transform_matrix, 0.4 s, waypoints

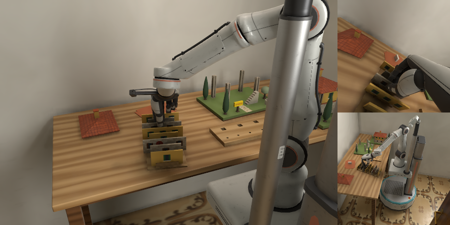R 483 247 70, 9 -2 -100, 97 -24 9, 2, tips 21 54 177, 34 78 178, 9 78 178, -14 57 94, -30 56 85. Base. Camera -460 531 621, 84 -29 -46, -34 -94 -3
matrix: 0.237 0.967 0.090 0.483 0.972 -0.235 -0.024 0.247 -0.002 0.093 -0.996 0.070; gripper: 0.002; thumb: 0.021 0.054 0.177; index: 0.034 0.078 0.178; middle: 0.009 0.078 0.178; ring: -0.014 0.057 0.094; little: -0.030 0.056 0.085
base: 0.000 0.000 0.000

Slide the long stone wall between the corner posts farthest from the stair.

matrix: 0.238 0.968 0.085 0.483 0.971 -0.237 -0.022 0.246 -0.002 0.088 -0.996 0.068; gripper: 0.000; thumb: 0.022 0.071 0.171; index: 0.032 0.072 0.175; middle: 0.008 0.071 0.174; ring: -0.014 0.057 0.090; little: -0.029 0.056 0.081
